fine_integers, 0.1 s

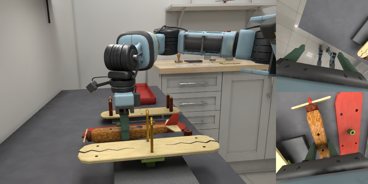R 545 -298 40, 0 0 -100, -25 -97 0, 34. L 444 169 203, 0 0 -100, 0 -100 0, 110. Base. Camera 713 254 288, -35 -91 -22, -93 36 -3
54476,-29823,4025,31167,-3916,-8,3372,44445,16927,20251,31404,18,17,11000,0,0,0

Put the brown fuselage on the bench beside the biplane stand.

54485,-29816,2344,31149,-4018,8,2776,44455,16917,20241,31406,17,13,11000,-1,2,0
